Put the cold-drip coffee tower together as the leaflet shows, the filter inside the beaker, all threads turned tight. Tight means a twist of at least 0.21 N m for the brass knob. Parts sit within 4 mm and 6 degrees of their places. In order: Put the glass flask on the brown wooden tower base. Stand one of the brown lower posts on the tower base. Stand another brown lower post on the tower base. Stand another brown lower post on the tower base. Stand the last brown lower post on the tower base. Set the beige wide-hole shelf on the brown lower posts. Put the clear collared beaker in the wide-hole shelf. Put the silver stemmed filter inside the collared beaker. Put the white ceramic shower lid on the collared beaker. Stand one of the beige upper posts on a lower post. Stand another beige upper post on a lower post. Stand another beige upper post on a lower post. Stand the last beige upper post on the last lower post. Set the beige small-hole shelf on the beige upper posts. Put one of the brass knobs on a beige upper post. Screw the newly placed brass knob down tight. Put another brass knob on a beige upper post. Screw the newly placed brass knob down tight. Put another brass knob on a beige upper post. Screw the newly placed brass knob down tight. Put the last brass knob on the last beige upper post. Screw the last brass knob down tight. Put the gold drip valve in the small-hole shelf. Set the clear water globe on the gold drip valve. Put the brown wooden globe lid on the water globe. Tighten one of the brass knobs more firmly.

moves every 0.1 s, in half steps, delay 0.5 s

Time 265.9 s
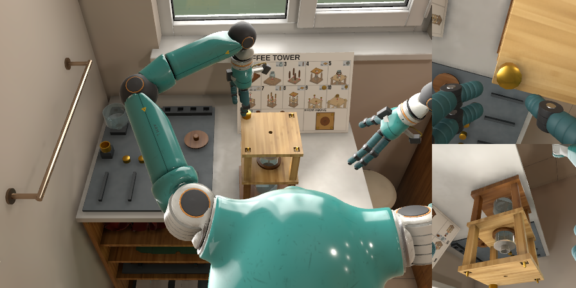C547 R588712444449584519465500406126t500425646i512574647m488574647e674688390 L508712485499600499526499403040t500530646i512472647m488472647e446668449

L420570525501438503500
L424574527502436501500
L425574528500436500500
L425574528500436500500
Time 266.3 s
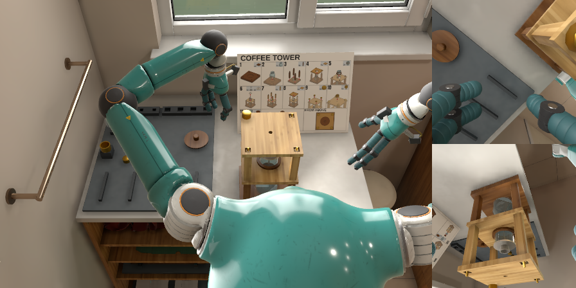C547 R588711444449584519465500406126t500425646i512574647m488574647e674688390 L489721488500600497564498423042t500530646i512471647m488471647e434671443

L424576527501436503500e482520487
L423574524501438503500
L421570523502440501500
L418572521502440501500
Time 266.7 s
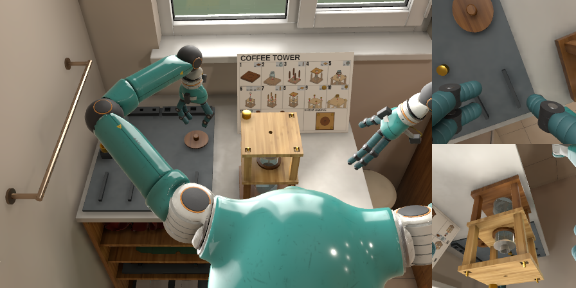C547 R588711444449584519465500406126t500425646i512574647m488574647e674688390 L472737493501600497592499462042t500530646i512471647m488471647e425677438

L419568520502442501500
L426566515502442501500
L438562510503444502500
L459552503503452502500
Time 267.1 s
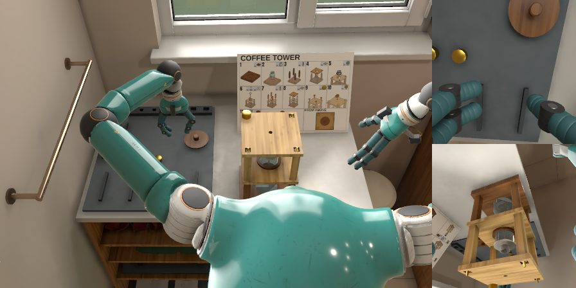C547 R588711444449584519465500406126t500425646i512574647m488574647e674688390 L455753499500600497600500509042t500530646i512471647m488471647e421682435

L477540500502460501500
L489522498502476501500
L498508499
L500500500
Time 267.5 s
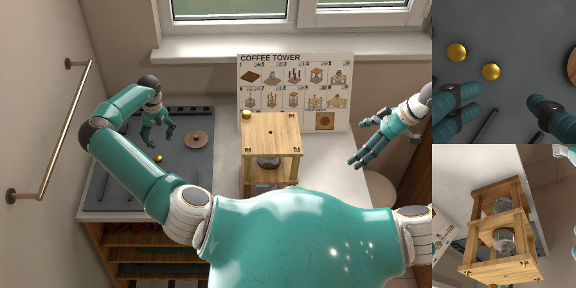C547 R588711444449584519465500406126t500425646i512574647m488574647e674688390 L438768502501600498586500551042t500530646i512471647m488471647e419689434

L500500500
L501502498
L505516496
L508530491t500496500i500504500m500504500
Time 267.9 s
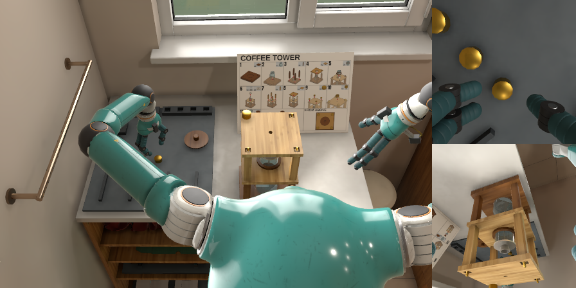C547 R588711444449584519465500406126t500425646i512574647m488574647e674688390 L433775502500600500571500570042t500530646i512471647m488471647e418692433

L511540490t500495499i500503499m500503499
L509542493t500496500i500503500m500503500
L506540497t500495498i500504499m500504499
L504532498t500499500i500499500m500499500
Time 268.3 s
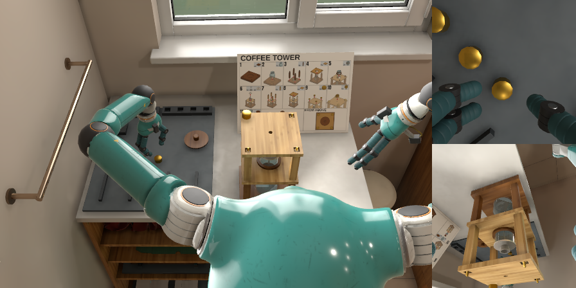C547 R588711444449584519465500406126t500425646i512574647m488574647e674688390 L434775502500600500572500570042t500530646i512471647m488471647e418692433

L501518498t500501500i500500501m500501500
Li500499501m500499501
hold
Lt500496500i500505500m500504500
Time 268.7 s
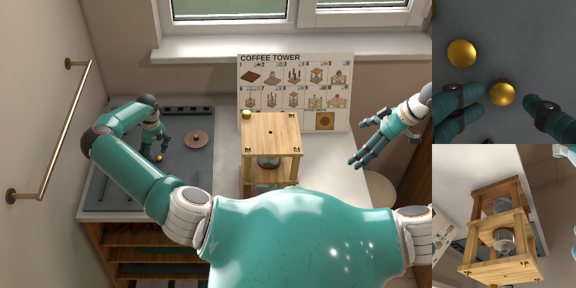C547 R588711444449584519465500406126t500425646i512574647m488574647e674688390 L435784500500600500572500570035t500526645i512474646m488474646e418696433

Li500506500m500506500
Li500506500
Lt500496501i500506500m500505500
Lt500496501i500506500m500506500
Lt500495500i500501499m500506500
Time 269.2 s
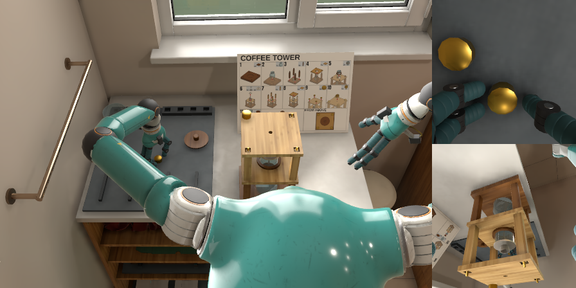C547 R588711444449584519465500406126t500425646i512574647m488574647e674688390 L436787500500600500572500570034t500526645i512475647m488474647e419698434

Lt500500499m500506500
Lt500495498i500505498m500502499
Lt500491497i500510498m500505498
Lt500488496i500510497m500506497
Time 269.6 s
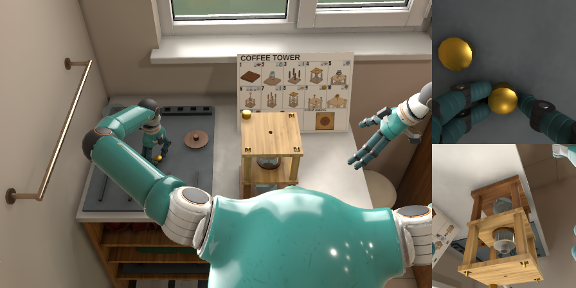C547 R588711444449584519465500406126t500425646i512574647m488574647e674688390 L436787500500600500572500570023t500521646i512481647m488481647e419698434

hold
Li500509497m500507497
hold
Lt500489496
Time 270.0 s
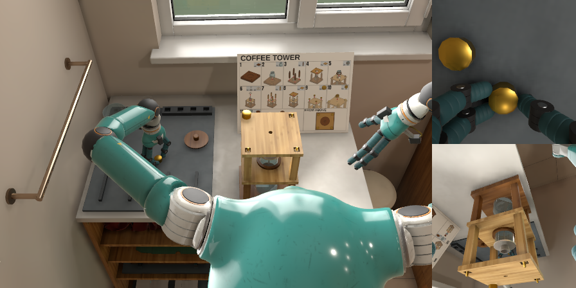C547 R588711444449584519465500406126t500425646i512574647m488574647e674688390 L436787500500600500572500570021t500520646i512481647m488484647e419698434

Li500510497
L500496500t500488496
L500480500
L502460501498496499500e497474498
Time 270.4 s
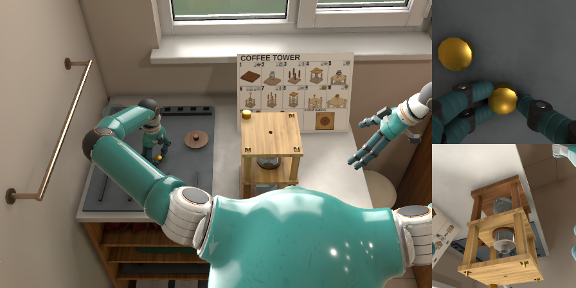C547 R588711444449584519465500406126t500425646i512574647m488574647e674688390 L436787500500600500572500570019t500519646i512482647m488484646e419698434

L511442497498484499500m500508497
L524430491497470501500t500487495i500511496
L543422486499464502500t500486495i500512496m500509497
L559424479497462501500
L568426475498462499500
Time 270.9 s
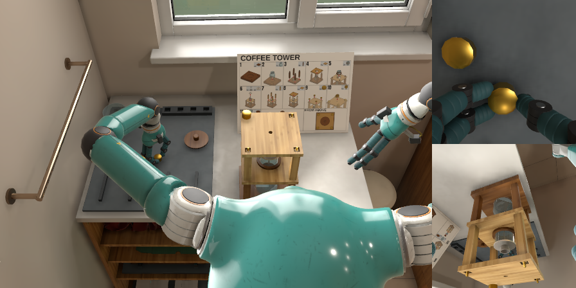C547 R588711444449584519465500406126t500425646i512574647m488574647e674688390 L436784500500600500572500570019t500519646i512482647m488484646e418697434

L572428473498462499500
L573428471497464501500
L573430471497466501500
L571430470497466501500
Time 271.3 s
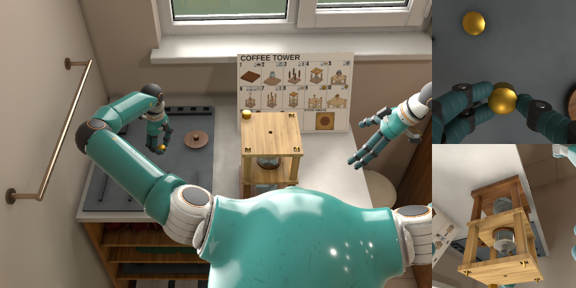C547 R588711444449584519465500406126t500425646i512574647m488574647e674688390 L443769498500600500554501584018t500519645i512482647m488484646e417689432

L571428470498466499500e518464508
L570428467500466500500
L569428466499464502500
L570430467497464501500
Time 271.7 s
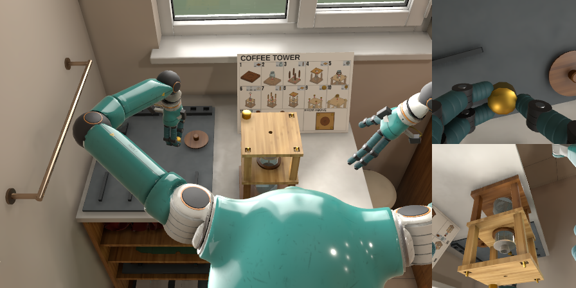C547 R588711444449584519465500406126t500425646i512574647m488574647e674688390 L459753492500600499529501596018t500518645i512482647m488484646e418682432

L571428465498464499500
L572432464500464500500
L574434465499462502500
L578442462499462502500
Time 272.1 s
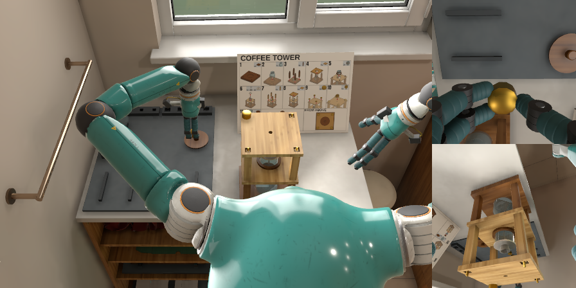C547 R588711444449584519465500406126t500425646i512574647m488574647e674688390 L474738486500600499504501600018t500518645i512482647m488484646e421675433

L582448460500462500500e550460518
L587458458500460500500
L590466458500460500500
L593476457500462500500
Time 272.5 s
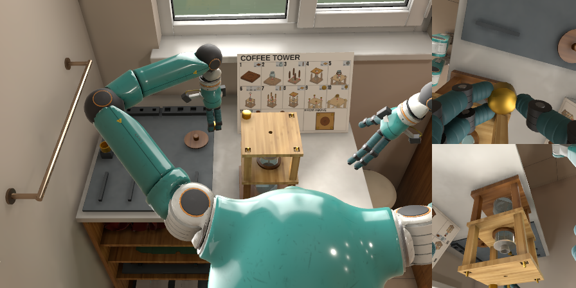C547 R588711444449584519465500406126t500425646i512574647m488574647e674688390 L490722478500600499477501597018t500518645i512482647m488484646e427668437

L595482456500464500500
L594492458500466500500
L595498456501466498500
L592500459501466498500
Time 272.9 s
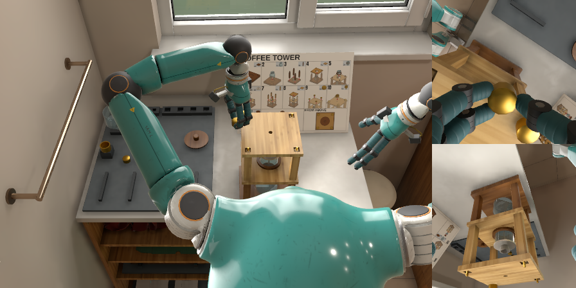C547 R588711444449584519465500406126t500425646i512574647m488574647e674688390 L509712470499600499449501586018t500518645i512482647m488484646e439660441

L585502462500468500500e579474500
L568502468500474500500
L546500476501482498500
L523502488
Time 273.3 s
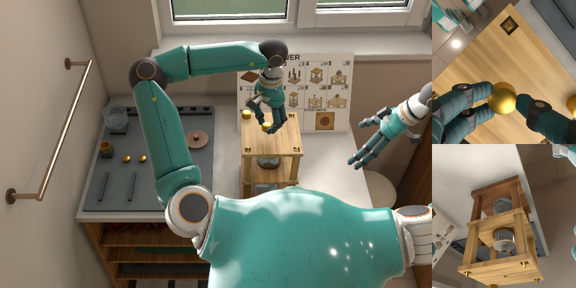C547 R588711444449584519465500406126t500425646i512574647m488574647e674688390 L530709461499600499428500570018t500518645i512482647m488484646e455654446

hold
hold
hold
L497514494501498498500
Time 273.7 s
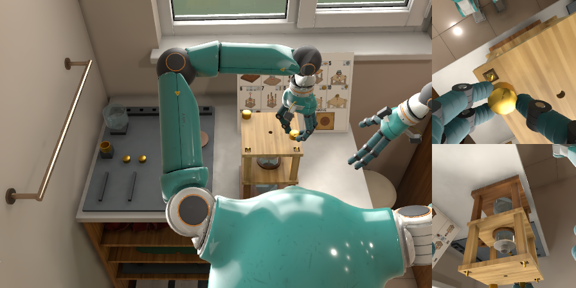C547 R589711444449584519465500406126t500425646i512574647m488574647e674688390 L547709453499600500415499553018t500518645i512482647m488484646e472648447

L495528488504498498500
L494530490
L497524494
L499520497
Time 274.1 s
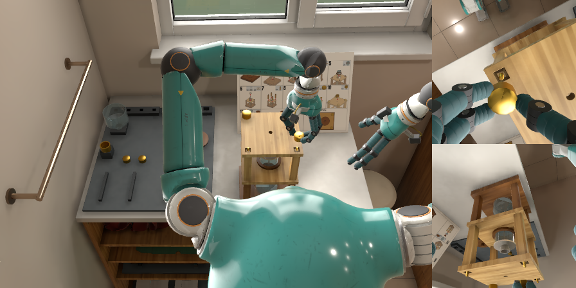C547 R588711444449584519465500406126t500425646i512574647m488574647e674688390 L548709453500600500414500551018t500518645i512482647m488484646e474648447

L501516498
L500510500
hold
hold
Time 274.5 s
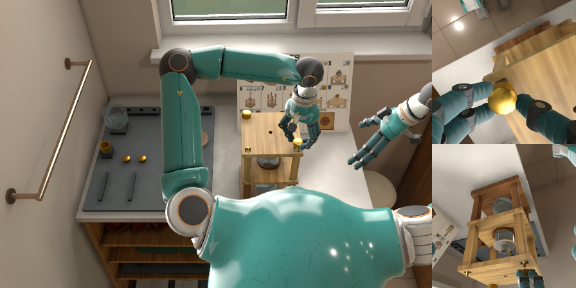C547 R588711444449584519465500406126t500425646i512574647m488574647e674688390 L548714451501600502414500550018t500518645i512482647m488484646e473649447

L500504500500548500500
L500504500500596500500
L500502500500614500500
L500502500500614500500
L500502500500616500500
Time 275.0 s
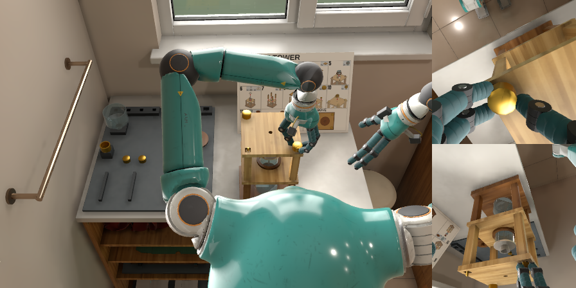C547 R588711444449584519465500406126t500425646i512574647m488574647e674688390 L548717450501600502414500550018t500518645i512482647m488484646e473650448

L500502500500616500500
L500502500500616500500
L500502500503616499500e503524511
L500502500501616498500
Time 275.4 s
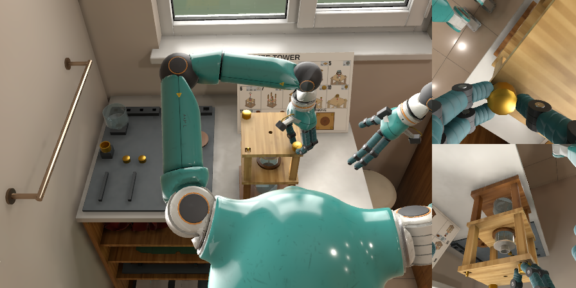C547 R588711444449584519465500406126t500425646i512574647m488574647e674688390 L548717450502600501453500588018t500518645i512482647m488484646e472655451

L500502500500614500500
L499502502500614500500
L499502502500614500500
L499502502502614501500
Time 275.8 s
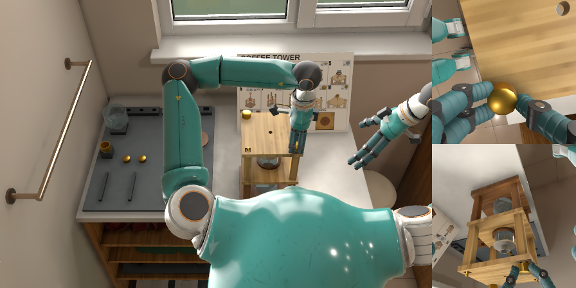C547 R588711444449584519465500406126t500425646i512574647m488574647e674688390 L548717450502600499537500593018t500518645i512482647m488484646e472662454

L500502500502616501500
L498502499500614500500e506518506
L497502501500616500500e500496500
L499502502500614500500e501494498
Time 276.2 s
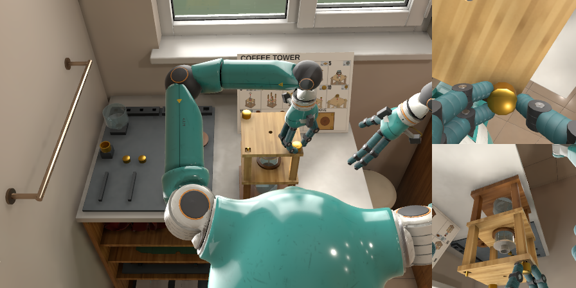C547 R588711444449584519465500406126t500425646i512574647m488574647e674688390 L548717450501600498595500532018t500518645i512482647m488484646e474668456

L500502500500614500500e503502499
L500502500500616500500e499496497
L499502502500616500500
L499502502500616500500e498494499
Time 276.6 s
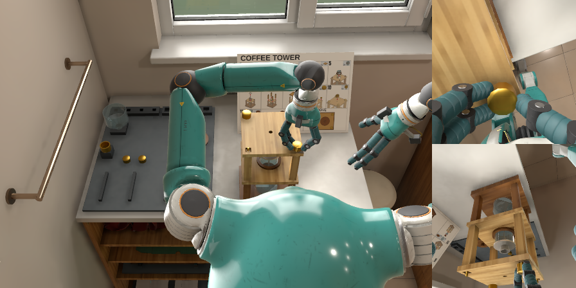C547 R588711444449584519465500406126t500425646i512574647m488574647e674688390 L548717450499600498586500449018t500518645i512482647m488485646e476673458

L500502500500614500500e497492498
L500502500500614500500
L500502500500616500500
L501502503500616500500
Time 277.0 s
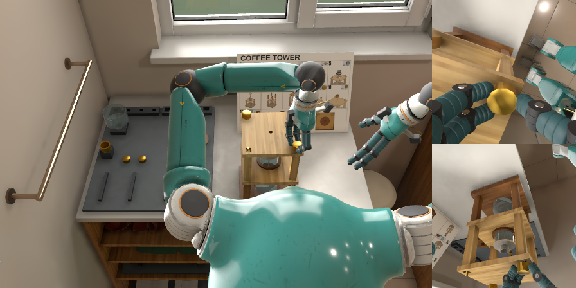C547 R588711444449584519465500406126t500425646i512574647m488574647e674688390 L548717450498600500518500402018t500518645i512482647m488485646e476672457

L499502502500608500500e501518505
L500500500500566500500
L500498500499516502500t500490496i500509497m500507497
L500498500499454502500t500497499i500503499m500502499
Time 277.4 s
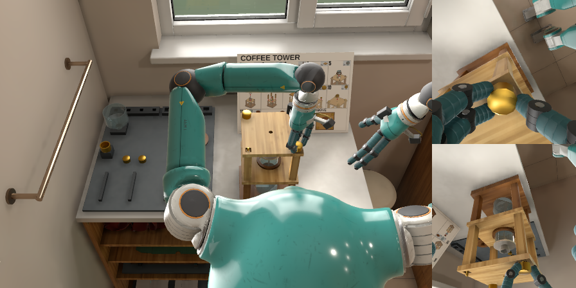C547 R588711444449584519465500406126t500425646i512574647m488574647e674688390 L547718450498600501437500422018t500518645i512482647m488485646e476672458

L501498498500404500500t500501500i500499500m500499500e494452487
L501498498500384500500t500502500i500498500m500498500
L502498497500382500500t500503500i500496500m500497500
L504500498500380500500t500503500i500496500m500496500e499470490
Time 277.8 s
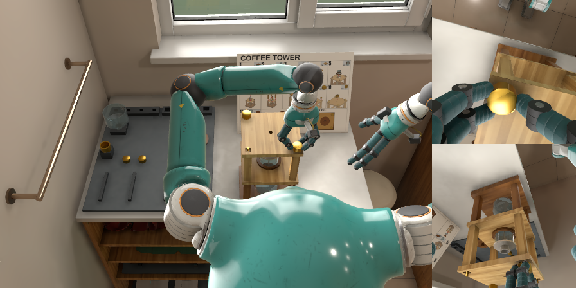C547 R588711444449584519465500406126t500425646i512574647m488574647e674688390 L547718450500600502401500483018t500518645i512482647m488485646e476676459

L503500499500380500500t500505500i500495500m500493500
L502500501500382500500t500503500m500495500
L502500501500382500500
L501500503500380500500
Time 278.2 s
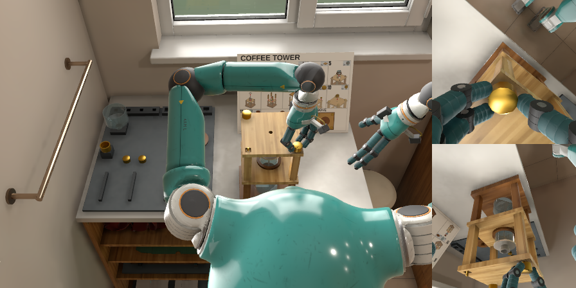C547 R588711444449584519465500406126t500425646i512574647m488574647e674688390 L547717450498600501426500432022t500521646i512480647m488483646e475669457

L501500503500380500500m500499500
L501500503500380500500
L499500502500382500500
L499500502500380500500
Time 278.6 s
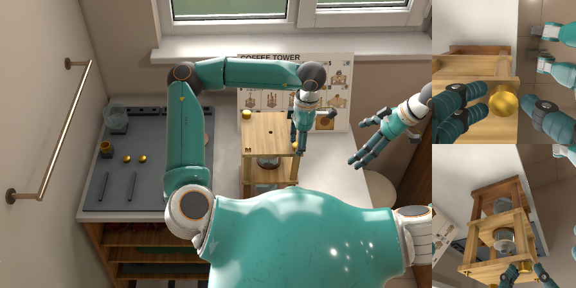C547 R588711444449584519465500406126t500425646i512574647m488574647e674688390 L548717450498600499506499400032t500525646i512476647m488477646e475663455

L499500502500380500500
L499500502500380500500e497466482
L499500502500380500500
L498500499500382500500
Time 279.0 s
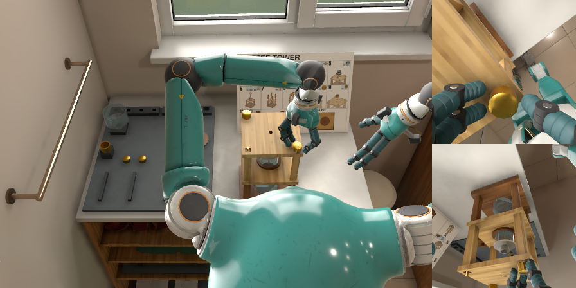C547 R588711444449584519465500406126t500425646i512574647m488574647e674688390 L548717450499600498582500443033t500525646i512475647m488476646e474659453

L498500499500382500500e501462475
L497500501500382500500
L498500499500380500500
L498502499499380502500
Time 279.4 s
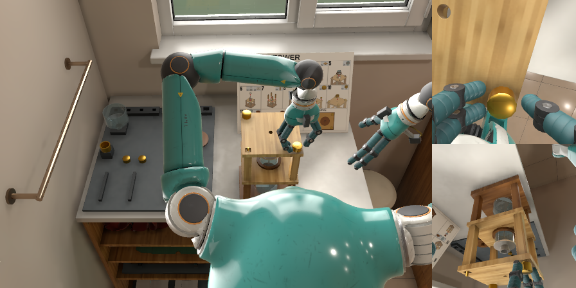C547 R588711444449584519465500406126t500425646i512574647m488574647e674688390 L548717451501600498596500529033t500525646i512475647m488475646e473652449

L498500499499382502500
L498500499500380500500e517462468
L499500497500380500500
L500500496500380500500e526454455
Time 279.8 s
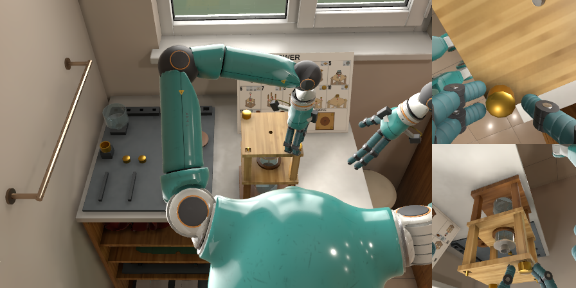C547 R588711444449584519465500406126t500425646i512574647m488574647e674688390 L548717451502600500538499593033t500525646i512475647m488475646e473645444

L499500497500388500500
L500500500500430500500
L500502500500474500500
hold
